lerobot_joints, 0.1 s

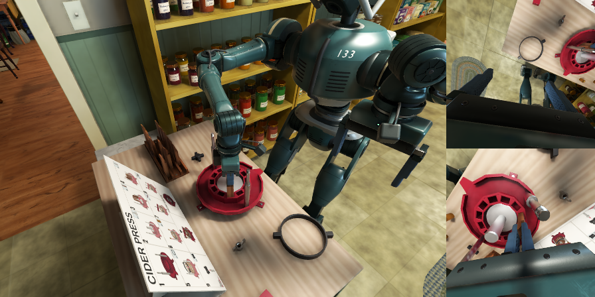R joints 89 12 -95 75 -90 84 103, 511 -17 900, 0 1 -100, 65 76 1, 6. L joints 113 59 -89 109 -71 106 -127, 400 269 1096, 0 0 -100, 0 -100 0, 110. Torso joints 372. Base. Camera 828 327 1438, -49 -57 -66, -74 67 -4
{"right_j1.pos": 88.6, "right_j2.pos": 12.2, "right_j3.pos": -95.2, "right_j4.pos": 75.1, "right_j5.pos": -89.9, "right_j6.pos": 83.9, "right_j7.pos": 103.4, "right_grip.pos": 6, "left_j1.pos": 113.3, "left_j2.pos": 59.4, "left_j3.pos": -88.9, "left_j4.pos": 109.3, "left_j5.pos": -71.3, "left_j6.pos": 105.7, "left_j7.pos": -127.3, "left_grip.pos": 100, "t1.pos": 371.8, "forward.pos": 0.0, "left.pos": 0.0, "turn_left.pos": 0.0}

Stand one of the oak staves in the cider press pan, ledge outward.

{"right_j1.pos": 88.6, "right_j2.pos": 12.2, "right_j3.pos": -95.2, "right_j4.pos": 75.2, "right_j5.pos": -89.9, "right_j6.pos": 83.9, "right_j7.pos": 103.4, "right_grip.pos": 23, "left_j1.pos": 113.3, "left_j2.pos": 59.4, "left_j3.pos": -88.9, "left_j4.pos": 109.3, "left_j5.pos": -71.3, "left_j6.pos": 105.7, "left_j7.pos": -127.3, "left_grip.pos": 100, "t1.pos": 371.8, "forward.pos": -0.1, "left.pos": -0.1, "turn_left.pos": 0.0}
